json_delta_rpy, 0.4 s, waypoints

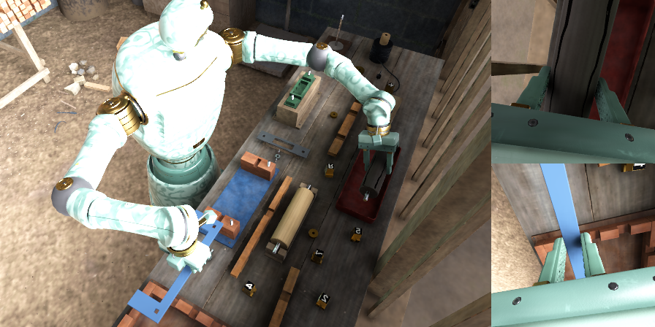R 574 -385 977, 0 -1 -100, 97 23 0, 21. L 754 252 907, 42 -25 -87, -90 -22 -38, 57. Base. Camera 898 -533 1833, -41 44 -80, 74 68 0

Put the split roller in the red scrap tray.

{"right": {"position": {"x": -0.7, "y": -0.2, "z": 1.1}, "grip": 0.00}, "left": {"position": {"x": -9.3, "y": 38.1, "z": -44.7}, "rotation": {"roll": 0.0, "pitch": 0.1, "yaw": -0.3}, "grip": 0.43}}
